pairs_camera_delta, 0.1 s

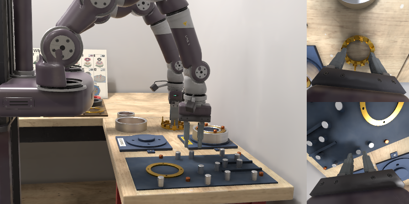R 122 126 1134, -3 98 20, -100 -4 6, 30. L 83 71 1501, -4 98 19, -1 -19 98, 68. Base. Camera 390, 4 -98 -19

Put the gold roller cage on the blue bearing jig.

R: position x=+0 y=+0 z=+0 | L: position x=+0 y=+0 z=+0 rotation rx=+0.0 ry=+0.4 rz=+0.1 grip=+12 | base forward=+0 left=+0 turn_left=+0.0
